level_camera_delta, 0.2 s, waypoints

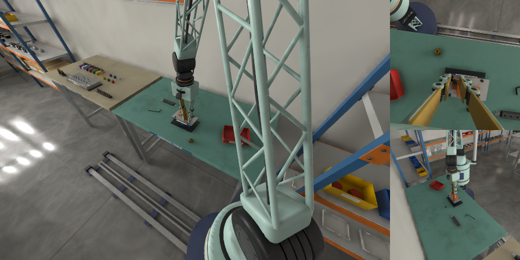R -48 591 640, 0 100 0, -85 0 52, 26. Base. Head -21 48. Camera 686, 0 74 67, 100 0 0

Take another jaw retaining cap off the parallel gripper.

R500506501500500500500 B500500500
